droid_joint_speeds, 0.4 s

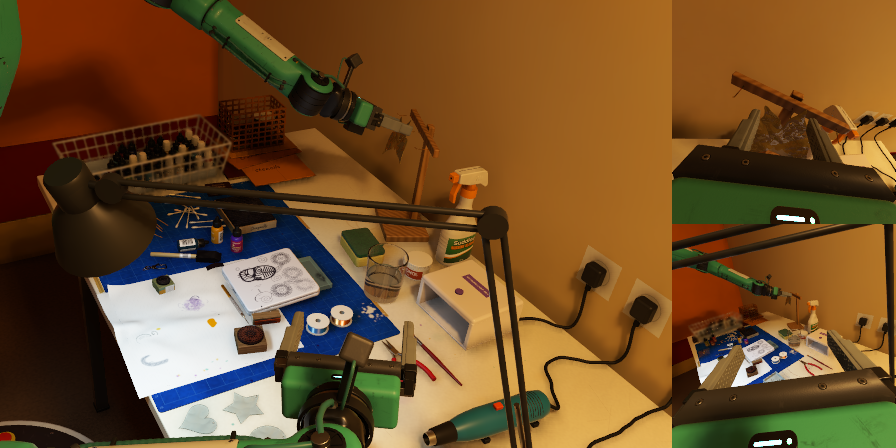R joints 41 18 -23 66 -67 83 -84, 683 -91 344, -8 99 -7, 99 9 10, 110. L joints 25 76 -51 88 -17 -32 -58, 641 676 247, 86 38 -34, 47 -85 23, 62. Torso joints 773. Camera 737 -656 845, -13 83 -54, 97 22 11

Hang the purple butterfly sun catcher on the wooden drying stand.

[0.00, 0.00, 0.00, 0.00, 0.00, 0.00, 0.00, 0.00, 0.01, -0.03, 0.00, -0.04, -0.01, 0.02, -0.01, 0.46, 0.000]
